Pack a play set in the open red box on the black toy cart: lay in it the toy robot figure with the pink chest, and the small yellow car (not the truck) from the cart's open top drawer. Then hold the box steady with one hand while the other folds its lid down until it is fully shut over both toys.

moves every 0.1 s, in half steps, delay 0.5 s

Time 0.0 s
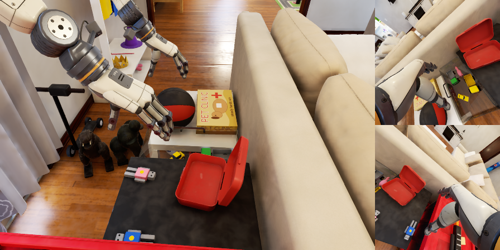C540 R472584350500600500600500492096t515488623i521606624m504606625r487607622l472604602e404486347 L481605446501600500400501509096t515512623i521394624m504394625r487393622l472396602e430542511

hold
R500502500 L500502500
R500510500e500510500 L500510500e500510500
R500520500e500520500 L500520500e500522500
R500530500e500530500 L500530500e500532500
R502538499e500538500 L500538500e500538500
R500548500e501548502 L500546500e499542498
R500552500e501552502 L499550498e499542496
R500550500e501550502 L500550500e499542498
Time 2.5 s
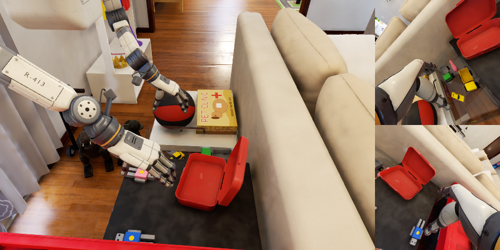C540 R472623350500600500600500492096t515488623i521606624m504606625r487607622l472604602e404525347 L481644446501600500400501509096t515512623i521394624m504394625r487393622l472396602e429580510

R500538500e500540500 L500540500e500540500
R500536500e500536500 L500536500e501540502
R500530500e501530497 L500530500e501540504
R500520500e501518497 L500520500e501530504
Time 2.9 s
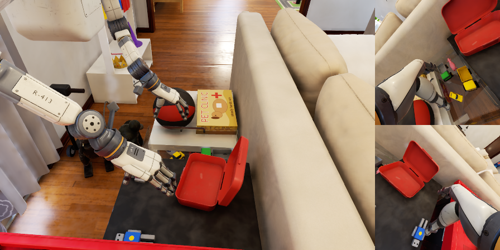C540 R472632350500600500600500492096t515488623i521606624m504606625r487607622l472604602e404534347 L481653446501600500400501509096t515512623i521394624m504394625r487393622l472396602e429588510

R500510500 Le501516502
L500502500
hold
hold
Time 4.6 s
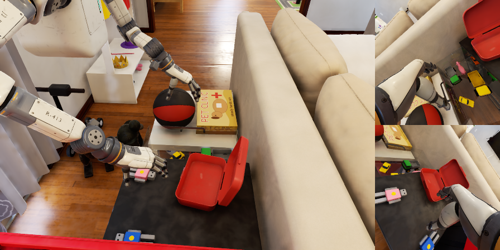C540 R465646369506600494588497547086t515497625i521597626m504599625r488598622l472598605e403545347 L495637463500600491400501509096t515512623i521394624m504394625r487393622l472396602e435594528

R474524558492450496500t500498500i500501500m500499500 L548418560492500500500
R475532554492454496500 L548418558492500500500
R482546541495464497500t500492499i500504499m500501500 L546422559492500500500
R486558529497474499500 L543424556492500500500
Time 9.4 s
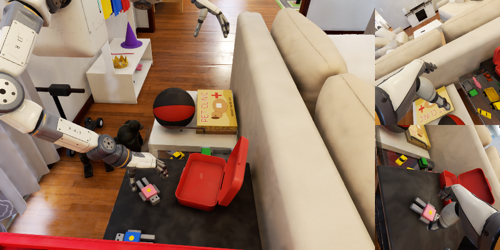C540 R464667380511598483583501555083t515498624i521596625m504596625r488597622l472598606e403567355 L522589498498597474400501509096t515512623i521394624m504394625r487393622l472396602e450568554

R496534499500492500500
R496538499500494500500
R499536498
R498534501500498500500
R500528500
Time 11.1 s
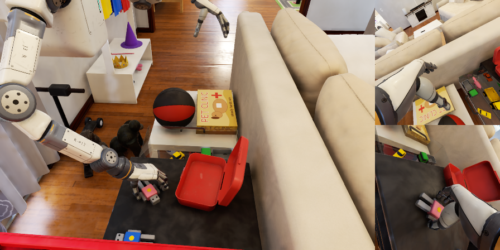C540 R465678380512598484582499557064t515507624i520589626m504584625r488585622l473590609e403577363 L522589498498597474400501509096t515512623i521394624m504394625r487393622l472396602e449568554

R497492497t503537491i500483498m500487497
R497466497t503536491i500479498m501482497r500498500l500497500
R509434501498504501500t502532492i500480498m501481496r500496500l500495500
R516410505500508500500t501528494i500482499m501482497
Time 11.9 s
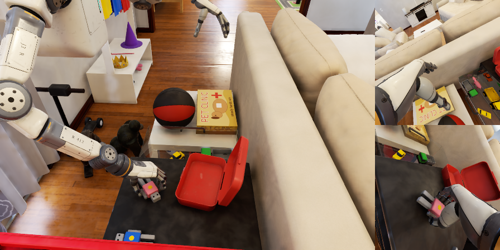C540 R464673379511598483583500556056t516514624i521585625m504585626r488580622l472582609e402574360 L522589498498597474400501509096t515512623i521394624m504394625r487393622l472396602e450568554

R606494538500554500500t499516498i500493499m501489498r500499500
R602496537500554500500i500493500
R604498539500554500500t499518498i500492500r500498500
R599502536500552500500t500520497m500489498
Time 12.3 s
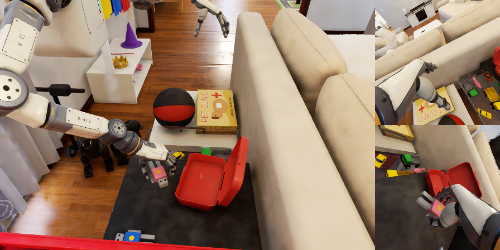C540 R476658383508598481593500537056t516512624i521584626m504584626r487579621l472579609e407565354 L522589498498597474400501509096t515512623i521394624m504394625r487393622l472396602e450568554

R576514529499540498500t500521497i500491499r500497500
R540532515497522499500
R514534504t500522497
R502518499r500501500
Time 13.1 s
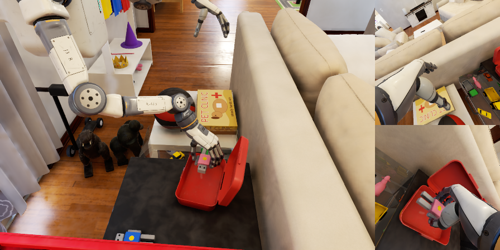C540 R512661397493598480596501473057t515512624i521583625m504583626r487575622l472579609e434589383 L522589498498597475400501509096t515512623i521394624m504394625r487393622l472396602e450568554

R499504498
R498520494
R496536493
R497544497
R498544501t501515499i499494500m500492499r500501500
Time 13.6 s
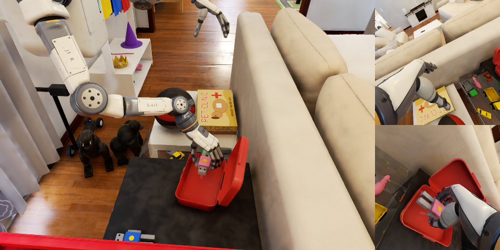C540 R512662397494598480596500473057t515512624i521583625m504583626r487576622l472579609e435589384 L522589498498597474400501509096t515512623i521394624m504394625r487393622l472396602e450568554

R500540500t500505500i500498500m500497500r500501500
R500536500t500499500i500501500m500501500l500501500
R500522500t500497500i500503500m500503500r500503500l500504500
R498506501t500495500i500505500m500505500r500505500l500505500
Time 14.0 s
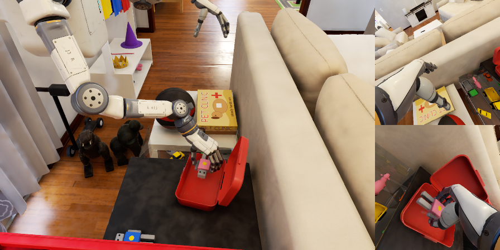C540 R512667396494598480596500473057t515512624i521583625m504583626r487576622l472579609e435590386 L522589498498597474400501509096t515512623i521394624m504394625r487393622l472396602e450569554

Rt500494500i500506500m500506500r500512500l500511499
Rt500496500i500502500m500502500
R500496500t500499500
R500474500l500501500e495492476
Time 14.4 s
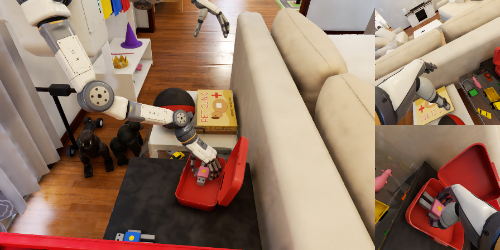C540 R511676396494598480596501473060t515510624i521585625m504585626r487576622l472579609e438591392 L522589498498597474400501509096t515512623i521394624m504394625r487393622l472396602e450568554

R500448500
R500428500
R496422508503500501500t500501500i500499500r500498500l500498501
R481430533508506500500t500506500i500496500m500498499
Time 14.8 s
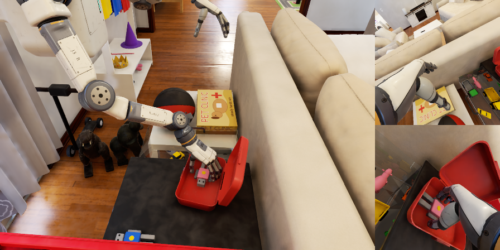C540 R511676396494598480596500473070t515504624i521590625m504589626r487588622l472590608e437591391 L522589498498597474400501509096t515512623i521394624m504394625r487393622l472396602e450568554

R467450561512512498500t500501500i500499500m500500499
R455472583515514500500t500507500i500496500m500498499
R450488595518516498500t500499500i501500500m500499500e476520531
R448496596518518498500e476522537
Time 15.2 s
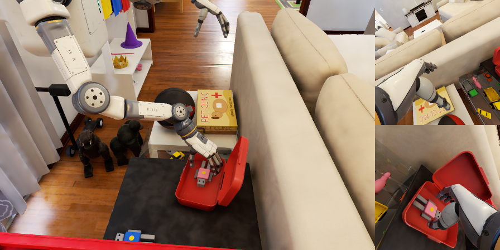C540 R511664396494598480596500473068t515505624i521589625m504589626r487589622l472591609e434589383 L522589498498597474400501509096t515512623i521394624m504394625r487393622l472396602e450568554

R446496596518518498500i500501500e474524544
R446496596518518498500e471524549
R448496594518518497500e470522551
R450496593518516497500e471518553
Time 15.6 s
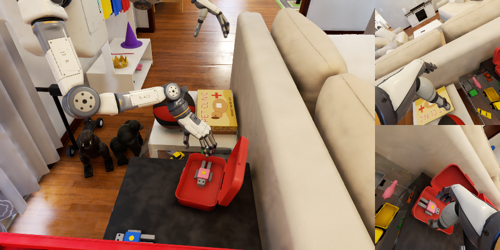C540 R503654411494599490594502465062t515510624i521586625m504587625r487587622l472589609e428592385 L522589498498597474400501509096t515512623i521394624m504394625r487393622l472396602e450568554

R452496588516514499500e472514553
R461498571515512500500e478510543
R474498546510508499500
R486500523
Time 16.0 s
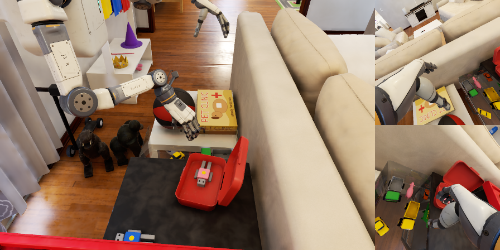C540 R493653430496600503589505454063t515508624i521586625m504586625r487587622l472589609e424596393 L522589498498597474400501509096t515512623i521394624m504394625r487393622l472396602e450568554

R496500508500502500500
hold
hold
hold
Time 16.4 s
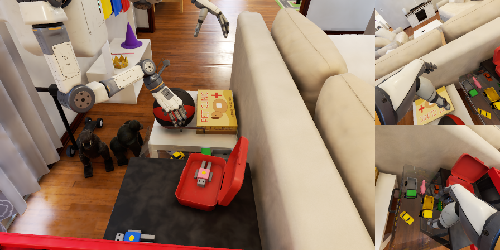C540 R482652450499599516583510445063t515508624i521586625m504586625r487587622l472589609e417599405 L522589498498597474400501509096t515512623i521394624m504394625r487393622l472396602e450568554

R500506500 L500506500
R500516500e501514497 L500516500e499510504
R501526502e501530497 L500526500e501524504
R500534500e499540498 L500534500e503536501
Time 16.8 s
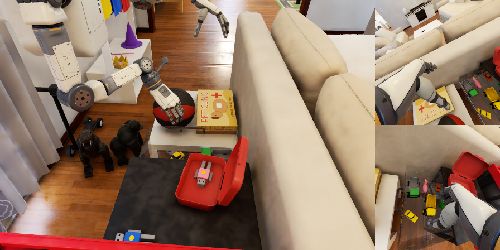C540 R481652452499599517582510443063t515508624i521586625m504586625r487587622l472589609e416600406 L522589498498597474400501509096t515512623i521394624m504394625r487393622l472396602e450568554

R500542500e498542501 L500542500e500542500
R500550500e498542501 L500550500e496544499
R500550500e500540500 L500550500e497544499
R500544500e499540498 L500544500e498542501
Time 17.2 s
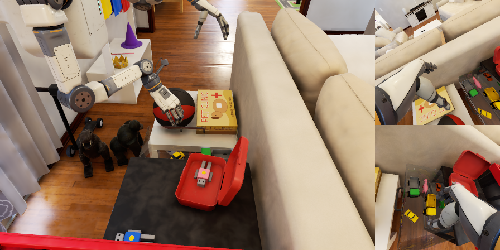C540 R481656452499599517582510443063t515508624i521586625m504586625r487587622l472589609e417603406 L522593498498597474400501509096t515512623i521394624m504394625r487393622l472396602e449571554

R500540500e499540498 L500540500e500540500
R500538500e500540500 L500540500e500540500
R500542500e498542501 L500542500e500542500
R500544500e498542501 L500544500e500542500
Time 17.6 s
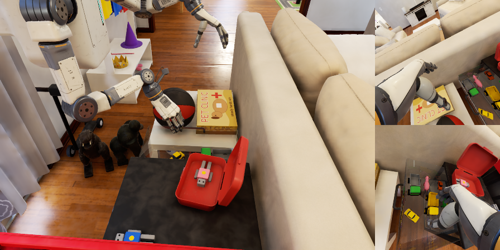C540 R481665452499599517582511443063t515508624i521586625m504586625r487587622l472589609e417610406 L522602498498597474400501509096t515512623i521394624m504394625r487393622l472396602e449578554

R500540500e499542498 L500540500e500540500
R500538500e499540498 L500540500e500540500
R500538500e499540498 L500536500e500540500
R500540500e500540500 L500538500e500540500
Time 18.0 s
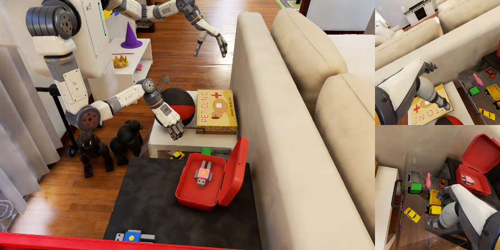C540 R481675452499599517582510443063t515508624i521586625m504586625r487587622l472589609e417621406 L522612498498597474400501509096t515512623i521394624m504394625r487393622l472396602e449590554

R500538500e500540500 L500538500e500540500
R500542500e500540500 L500542500e500540500
R500540500e500540500 L500540500e500540500
R500540500e500542500 L500542500e500540500
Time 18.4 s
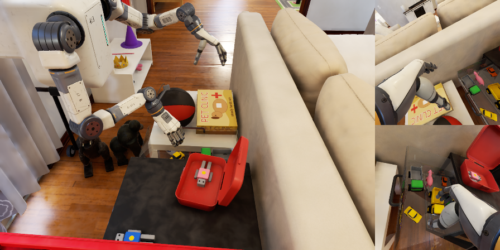C540 R481684452499599517582510443063t515508624i521586625m504586625r487587622l472589609e417630406 L522621498498597474400501509096t515512623i521394624m504394625r487393622l472396602e449599554

R500538500e499540498 L500540500e500540500
R500540500e500540500 L500540500e500540500
R500538500e500540500 L500538500e500540500
R500530500e499540498 L500530500e503538501
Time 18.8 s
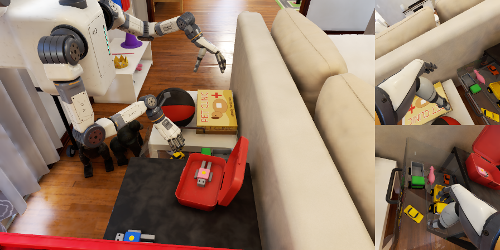C540 R481692452499599517582510443063t515508624i521586625m504586625r487587622l472589609e417637406 L522629498498597474400501509096t515512623i521394624m504394625r487393622l472396602e449605554

R500520500e499532498 L500520500e504528501
R500510500e499516498 Le502514499
L500502500
hold
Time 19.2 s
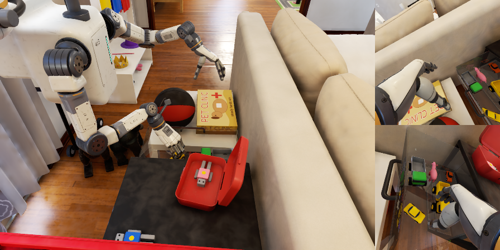C540 R481701452499599517582510443063t515508624i521586625m504586625r487587622l472589609e417646406 L522638498498597474400501509096t515512623i521394624m504394625r487393622l472396602e449614554

hold
R501514510
R502528520
R503536529
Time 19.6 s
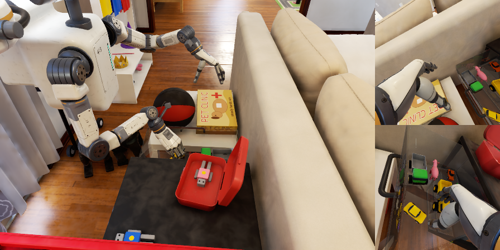C540 R481704452499599517582510443063t515508624i521586625m504586625r487587622l472589609e417652406 L522642498498597474400501509096t515512623i521394624m504394625r487393622l472396602e450620554

R503538530
R502534527
R502524518
R501512510
hold
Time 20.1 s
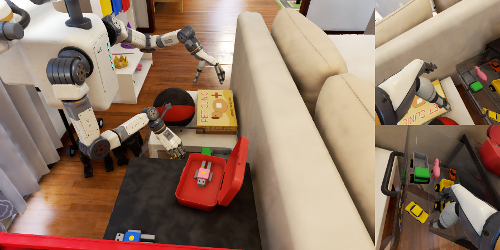C540 R481709455499599517582511443063t515508624i521586625m504586625r487587622l472589609e418652409 L522642498498597474400501509096t515512623i521394624m504394625r487393622l472396602e450620554

hold
hold
Re510498491
Re524496482
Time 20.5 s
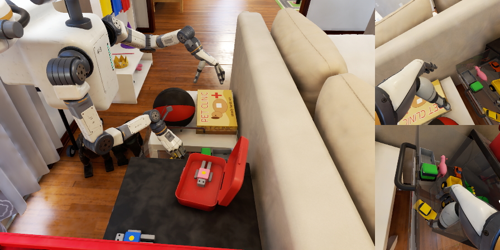C540 R482715460499599517582510443063t515508624i521586625m504586625r487587622l472589609e419652414 L522642498498597474400501509096t515512623i521394624m504394625r487393622l472396602e450620554

R500502500e533494477
Re536494476
R501504502e536492482
R502518512e531492499
R503534518e519496519
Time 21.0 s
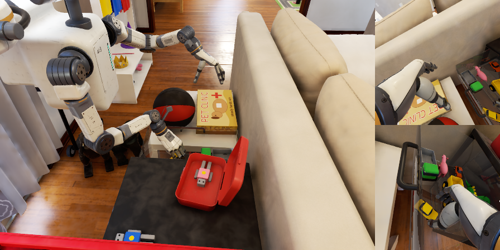C540 R482715460499599517582510443063t515508624i521586625m504586625r487587622l472589609e421652412 L522642498498597474400501509096t515512623i521394624m504394625r487393622l472396602e450620554

R503540516e508498525
R501540510502498499500
R500538506
R498532501
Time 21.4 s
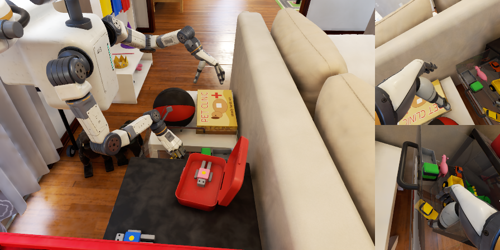C540 R482716461499599517582510443063t515508624i521586625m504586625r487587622l472589609e427651409 L522642498498597474400501509096t515512623i521394624m504394625r487393622l472396602e450620554

R500518500
hold
hold
Rt500501500i500498500m500499500r500499500l500501500
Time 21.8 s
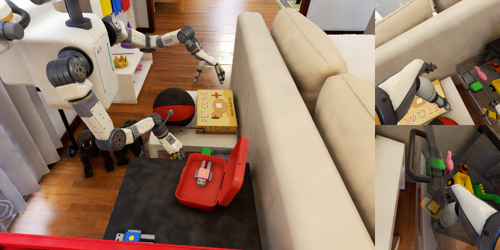C540 R482724464499598517582511444063t515508624i521586625m504586625r487587622l472589609e430650414 L522642498498597474400501509096t515512623i521394624m504394625r487393622l472396602e450620554

Rt500512500i500488500m500488500r500488500l500490500
Ri500488500
Rt500511500i500488500m500488500r500488500l500491499
Rt500509500i500495500m500495500r500495500l500491499
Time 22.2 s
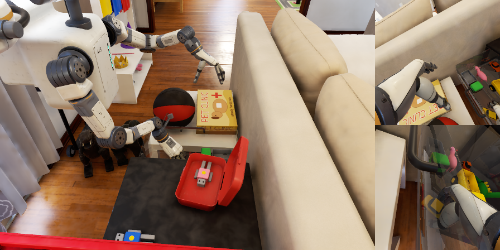C540 R482728464499598518582511444063t515508624i521586625m504586625r487587622l472589609e430650416 L522642498498597474400501509096t515512623i521394624m504394625r487393622l472396602e450620554

Rt500502500i500495500m500495500r500495500l500496500
Rt500499500i500499500m500498500r500495500l500494500
Rt501513497i500492498m500497499r500495500l500496500
Rt503528492i500485496m500495498
Rt504536487i499481495m500492497r501495499
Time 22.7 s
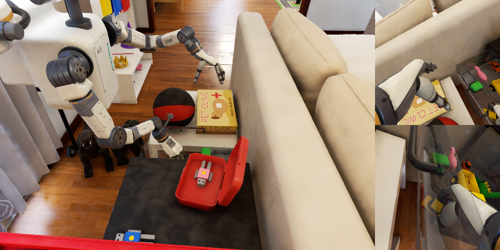C540 R482728464499598518582511444039t515519625i521573625m504574625r487574622l472578609e430650416 L522642498498597474400501509096t515512623i521394624m504394625r487393622l472396602e450620554

Rt503533489i499482495r501494498
R499484498i499480495m501491498r501493498l500497500
R500458494t502530490
R499436490t501527491i500482495m501492498r500495499
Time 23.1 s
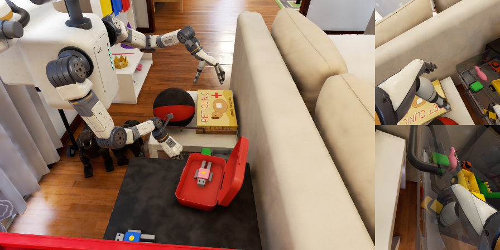C540 R482728464499598518582511444036t515520625i521572625m504571625r487569622l472572609e430650416 L522642498498597474400501509096t515512623i521394624m504394625r487393622l472396602e450620554

R500420487t501524493i500485496m500494498
R500406485t500521494i500487497m500495498r500496499e506496465
R500398485t500519496i500488498m500496499e511494467
R500390485t499517496e513494475
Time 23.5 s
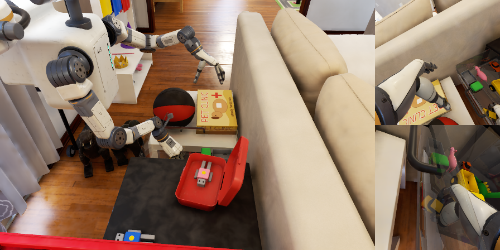C540 R482727464499598518582511444033t516523624i520572625m504570624r488569622l472569609e430650415 L522642498498597474400501509096t515512623i521394624m504394625r487393622l472396602e450620554

R499392484t499516496i500489497e514494483
R499390484i500490497m500497499r500497499e520492490
R501390483t500515497i500491498e527490498
R501408483t500517496i499490498e527490500
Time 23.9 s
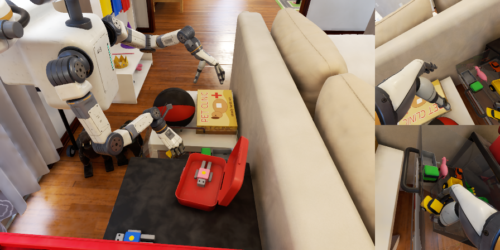C540 R482710461499598518582511444033t516522624i521572625m504569625r487569622l472567609e429650407 L522642498498597474400501509096t515512623i521394624m504394625r487393622l472396602e450620554

R502426485498496501500t501521495i499488498m500496499r501496499e521492502
R503438489500494500500e472514538
R503442484500494500500t501522495i500487497m500495499l500499500e432528571
R508444458499482503500t501521495e450518541 L500500500
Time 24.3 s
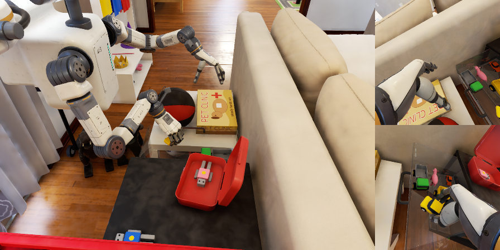C540 R482683457499598518582511444034t515521624i521571625m504569625r487569622l472567609e434648402 L522642498498597474400501509096t515512623i521394624m504394625r487393622l472396602e450620554

R516442430498466501500e485504492
R522456416500454500500t500519496i500488498r500497499e502496445
R526476414500450500500t500518496e503488415
R527488412499448498500t500517496i499489498m500496499e495480405
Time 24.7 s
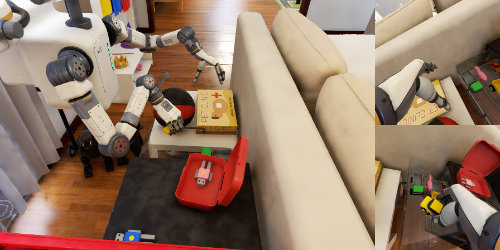C540 R482668454499598518584510446033t515522624i521571626m504569625r488569622l472567609e433649405 L522642498498597474400501509096t515512623i521394624m504394625r487393622l472396602e450620554

R527494412499446498500t500516496i499490497
R526498414500446500500t500515497i499491498m500497499
R526498414500446500500t500514497r500498499
R524496415500446500500t501516497i500491498
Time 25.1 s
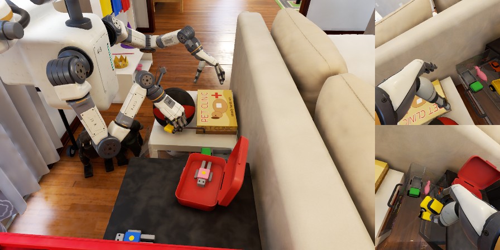C540 R486656438493598517595512471033t515522624i521571626m504569625r488569622l472566609e428649400 L522642498498597474400501509096t515512623i521394624m504394625r487393622l472396602e450620554

R524496415500446500500
R526496414501446497500
R526496414501448497500e524464463
R525496413499446498500e535462470
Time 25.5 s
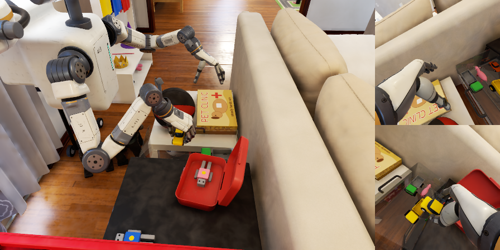C540 R491655421488598513599511507034t515521624i521571626m504569625r487569622l472566609e426645386 L522642498498597474400501509096t515512623i521394624m504394625r487393622l472396602e450620554

R524498415500446500500
R524500417500448500500
R523506419499450498500
R515520441497464499500
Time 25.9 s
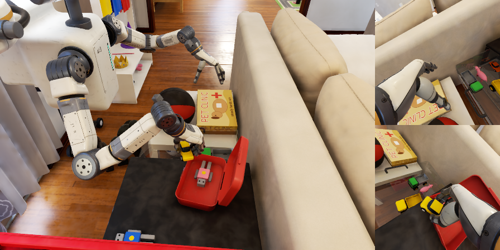C540 R496654402484598508588511546034t515521624i521571626m504569625r487569621l472566609e428637372 L522642498498597474400501509096t515512623i521394624m504394625r487393622l472396602e450620554

R506536473497482499500
R501532491
hold
hold
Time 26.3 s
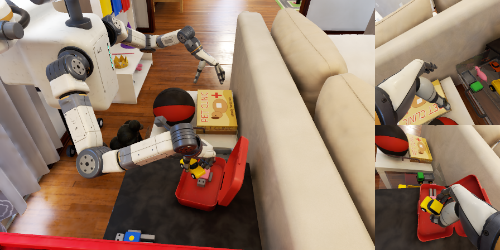C540 R502654383482598502563510577034t515521624i521571626m504569625r487569621l472566609e437627366 L522642498498597474400501509096t515512623i521394624m504394625r487393622l472396602e450620554

hold
R498512501500488500500
R498526501501478502500
R499532503501482502500
